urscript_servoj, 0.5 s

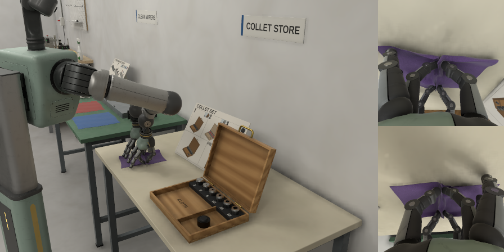R joints 68 33 -96 97 -63 -20 -6, 488 -104 19, 8 16 -98, -90 44 0, 0, tips 0 -9 145, 23 84 143, 0 9 147, -23 84 143. L joints 77 6 -109 67 -61 3 -54, 537 -17 19, -7 -15 -99, 90 -44 0, 1, tips 0 9 145, 23 -89 140, 0 -10 146, -23 -89 140. Torso joints 833. Base. Camera -616 -1300 788, 73 60 -34, 63 -77 -1
servoj([1.1816, 0.5822, -1.6771, 1.6857, -1.0950, -0.3452, -0.1120]) # right
rq_move(254) # right
set_thumb([0.000, -0.009, 0.145]) # right
set_index([0.023, 0.084, 0.143]) # right
set_middle([0.000, 0.009, 0.147]) # right
set_ring([-0.023, 0.084, 0.143]) # right
servoj([1.3470, 0.1076, -1.8960, 1.1615, -1.0624, 0.0591, -0.9499]) # left
rq_move(252) # left
set_thumb([0.000, 0.009, 0.145]) # left
set_index([0.023, -0.089, 0.140]) # left
set_middle([0.000, -0.010, 0.146]) # left
set_ring([-0.023, -0.089, 0.140]) # left
set_torso([0.833])
set_base([0.000, 0.000, 0.0000])

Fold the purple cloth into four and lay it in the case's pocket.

servoj([1.2027, 0.5912, -1.6626, 1.7191, -1.1324, -0.3335, -0.0794]) # right
rq_move(255) # right
set_thumb([0.000, 0.003, 0.139]) # right
set_index([0.023, 0.078, 0.145]) # right
set_middle([0.000, -0.010, 0.138]) # right
set_ring([-0.023, 0.079, 0.145]) # right
servoj([1.3738, 0.1265, -1.8777, 1.2102, -1.0923, 0.0578, -0.9237]) # left
rq_move(255) # left
set_thumb([0.000, -0.005, 0.139]) # left
set_middle([0.000, 0.009, 0.138]) # left
set_ring([-0.023, -0.082, 0.143]) # left
set_base([0.000, 0.000, 0.0003])
